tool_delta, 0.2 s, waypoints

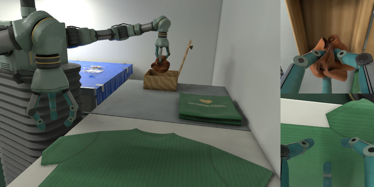R -231 257 544, 0 100 0, 60 0 80, 57, tips 0 -36 147, 32 18 147, -32 19 147. L 145 224 1440, -1 100 -1, 96 1 28, 15, tips 0 19 146, 8 -3 146, -17 -10 145. Base. Camera 408, 1 30 95, 100 -2 0

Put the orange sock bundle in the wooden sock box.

R500500500500500500499t500500500i500500500m500500500 L516514563499501496485t500491496i486507492m511507495 B500500500
